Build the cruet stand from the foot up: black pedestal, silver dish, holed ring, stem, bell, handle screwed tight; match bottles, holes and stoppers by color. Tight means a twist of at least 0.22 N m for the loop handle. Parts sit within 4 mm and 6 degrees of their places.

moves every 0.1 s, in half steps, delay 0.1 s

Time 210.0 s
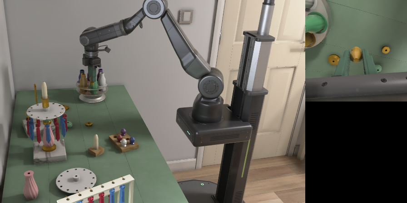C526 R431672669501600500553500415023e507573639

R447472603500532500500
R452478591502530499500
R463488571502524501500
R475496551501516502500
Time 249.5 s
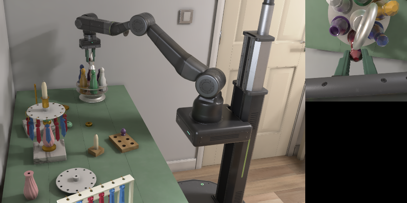C526 R422670721500600500414500450023e496598665

R503526497
R503524497
R502518499
R502510499
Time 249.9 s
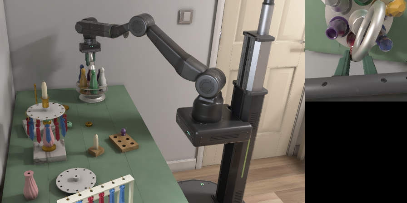C526 R422675721500600500414500449023e496599666

hold
hold
R503500497500500500514
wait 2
R502500499
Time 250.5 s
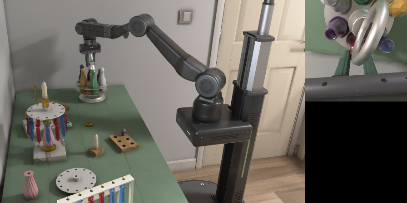C526 R423676721500600500414500450029e496599666

hold
hold
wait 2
R504488499
R504478499
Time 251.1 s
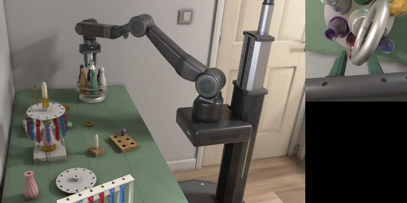C526 R423675721500600500414500450037e496599666

R502458499
R501438498
R505414494498502499500
R507402488
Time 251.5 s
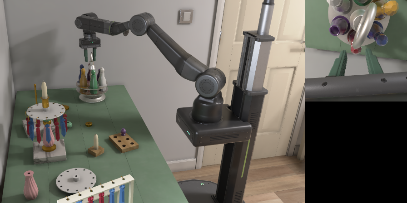C526 R423663720500600499413500450037e497597665

R517408472497504497500
R527422450495504497500
R538446424495504497500
R548468402495504497500
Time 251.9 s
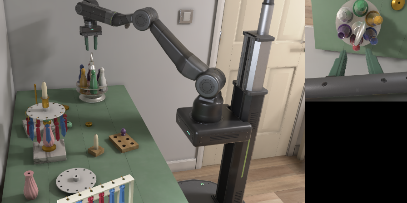C526 R427647710502600496412500452037e503585659

R557486388495504497500
R559494381493504498500
R560498378493504498500
R560498378494504495500
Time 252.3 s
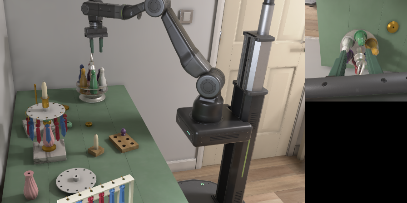C526 R439645685503600492411499455037e517567645

R560498378494504495500
R560498378495506497500
R561500380493506498500
R559504381493504498500
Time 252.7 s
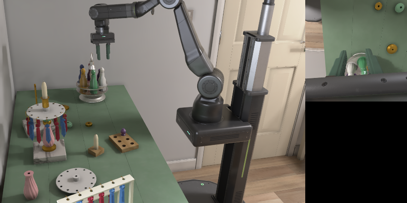C526 R452645659505599488409500459037e531556633

R556520386495504497500
R554536392495504497500
R550556400493504498500
R546572407493504498500
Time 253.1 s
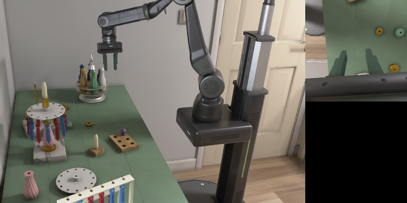C526 R463653636506599484408500461037e539552625

R543584410493504498500
R543588412493504498500
R544590414493504498500
R542590417493504498500
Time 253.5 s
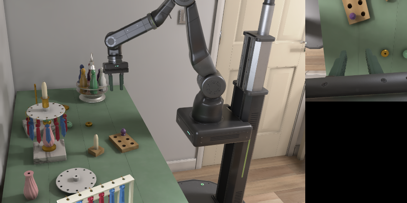C526 R472673616508598480407500464037e537553619

R538588422495504497500
R534584432496504499500
R527572448
R519556465498502499500
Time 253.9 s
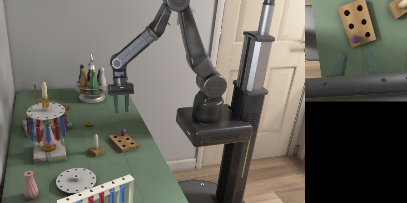C526 R479691602508597477406500467037e528558612

R509536483
R505520494498500501500
R504508501
R502502501
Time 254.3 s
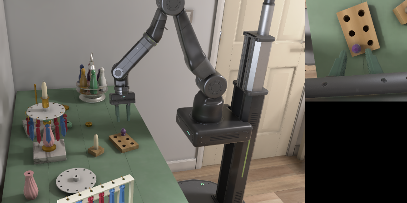C526 R481697599509597476406500467037e525560610

hold
hold
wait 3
R501500502
hold
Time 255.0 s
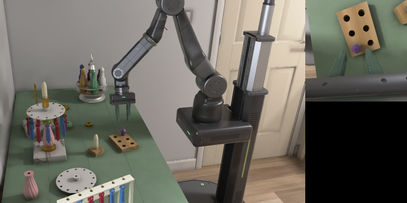C526 R481697599509597476406500467037e524560610

hold
hold
R504508499
R503518497
R503534495
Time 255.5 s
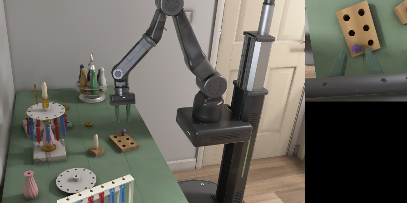C526 R481699599509597476406500467037e523561609

R503546495
R503548497
R501542498
R502528499
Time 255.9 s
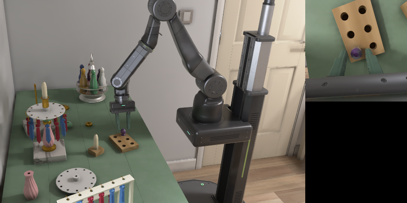C526 R481709598509597476406500467037e515567607

R502516499
hold
hold
hold
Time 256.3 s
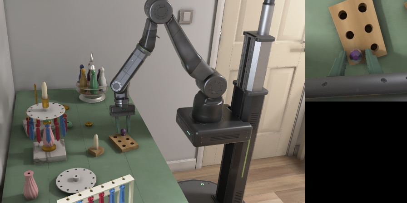C526 R481711598509597476406500467037e513569607

R502498501500500500463
hold
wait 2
R500500500
hold
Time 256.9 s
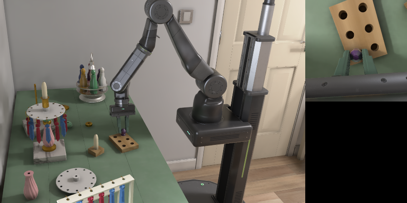C526 R481711598509597476406500467023e513569607

hold
hold
R502490499
R502480499
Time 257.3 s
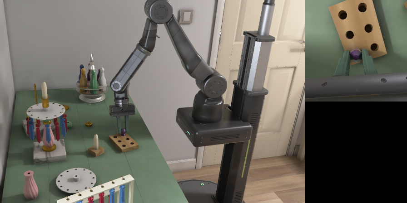C526 R481710598509597476406500467023e514568607

R502462501
R501446504
R498430513
R493420525500502500500
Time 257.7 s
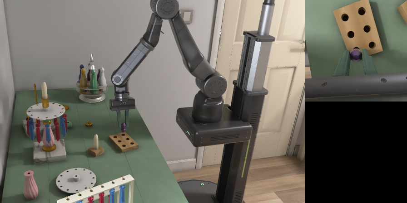C526 R480699599508597476406500467023e522562609

R486414544500504500500
R478414561500506500500
R473416577500508500500
R470418588500508500500
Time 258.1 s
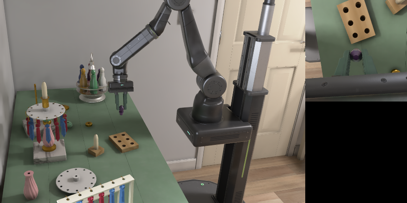C526 R476681612507597475404500471023e533555618

R467418595500508500500
R466420596502508499500
R464428598502508499500
R463440601500508500500
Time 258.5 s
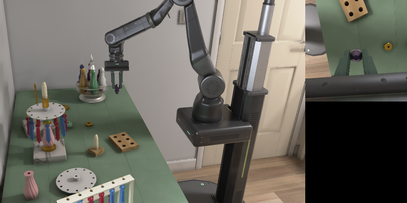C526 R468664633506597475403500477023e537553627

R463456607500508500500
R462470611500508500500
R459484616500508500500
R456494619502508499500
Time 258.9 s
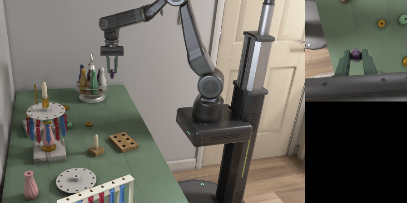C526 R459657657505596474401500483023e531557637

R456500619502510501500
R458500619501510502500
R458498621500508500500
R458500621502508499500
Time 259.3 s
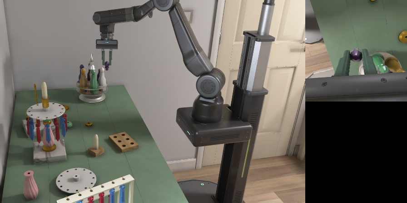C526 R449657684503596474401500490023e519567650

R458502619502508501500
R460504612501508502500
R466514597501508502500
R473526579501508502500
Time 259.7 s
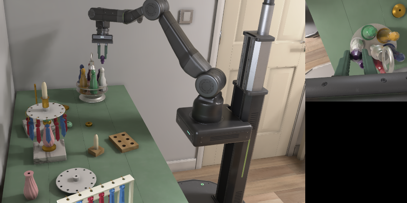C526 R440659708501597474400500496023e509581665

R482532553
R489532532500504500500
R495524512
R501516502
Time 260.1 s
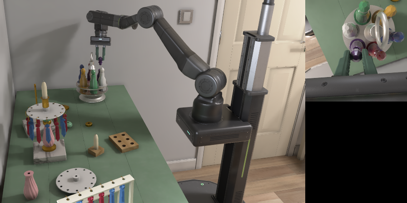C526 R437666717501596474400500499023e505590671

R503506497
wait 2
R502498499
hold
R502502499
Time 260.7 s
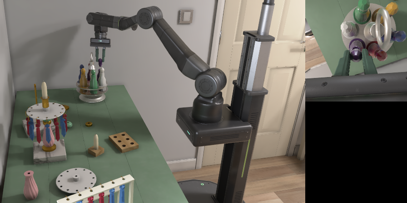C526 R437667717500596474400500499023e505590671

R501506498
R501512498
R502520499
R504526499
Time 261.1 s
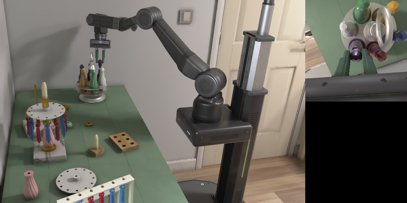C526 R437670717500596474400500499023e504591671

R504526499
R502520499
R502512499
hold
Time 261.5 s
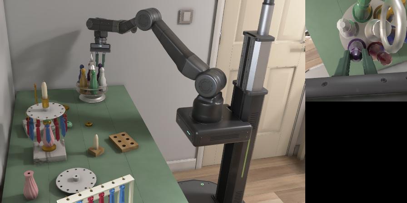C526 R437675717501596474400500499023e503593672

R503500497
hold
hold
R502500499
hold
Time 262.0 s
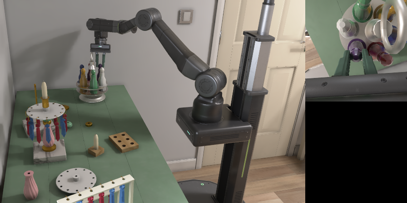C526 R437675717500597474400500499023e503593672

hold
R501500498501500502514
hold
hold
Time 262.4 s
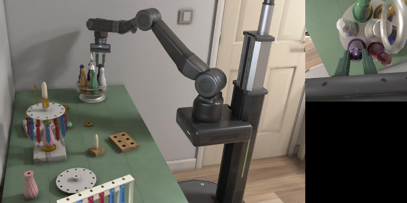C526 R437675717500597474400500499023e503593671

R504500499
hold
hold
hold
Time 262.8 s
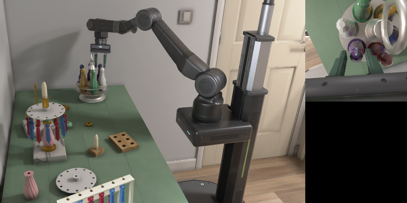C526 R437675717500597474400500499037e504592671

hold
hold
hold
R501496498
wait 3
R504492499
R504484501
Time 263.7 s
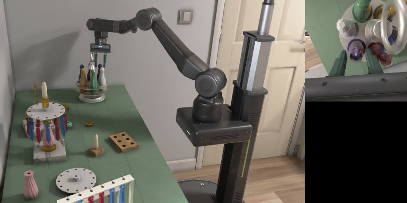C526 R437675717500597474400500499037e504592671

R512472505
R524464512
R545456518
R564454525
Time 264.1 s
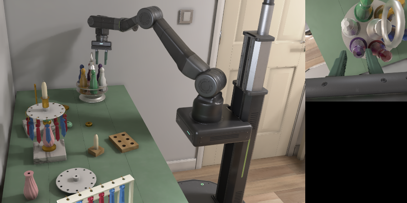C526 R440669718500597474400500499037e508588672

R582454532
R594460535
R589468532
R574474526
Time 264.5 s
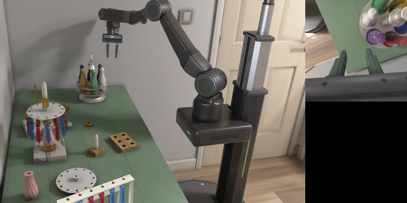C526 R458660726499597474400499499037e519578673

R553482518
R534488511
R516494504
hold
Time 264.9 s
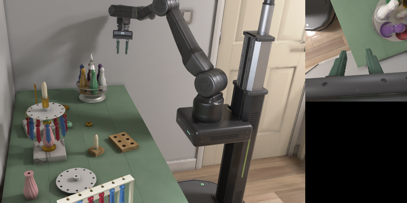C526 R468657729499597474400499499037e524575674

hold
hold
hold
hold
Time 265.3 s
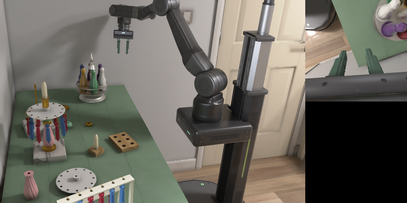C526 R468657729500597474400500499037e524575674

hold
hold
hold
hold
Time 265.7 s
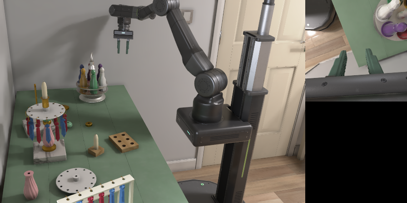C526 R468657729500597474400500499037e523575674

done
